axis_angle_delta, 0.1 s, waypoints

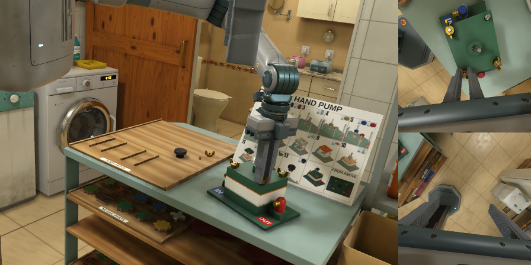R 435 -290 496, 0 0 -100, 0 -100 0, 128. L 580 222 120, 0 0 -100, 84 54 0, 15. Camera 411 -687 530, -1 95 -32, 99 5 11

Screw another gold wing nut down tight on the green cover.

right position: 0.0 0.0 0.0
left position: -0.1 0.0 0.0; rotation: 0.01 0.03 1.00 2.0; gripper: 4.4
